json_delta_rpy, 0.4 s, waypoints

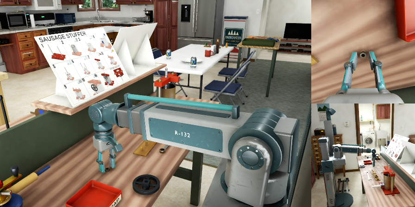R 570 -87 22, 0 0 -100, 37 93 0, 33. Base. Camera 48 573 603, 40 -84 -37, -90 -43 0

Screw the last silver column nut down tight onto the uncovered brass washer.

{"arm": {"position": {"x": -0.1, "y": 0.0, "z": -5.6}}}
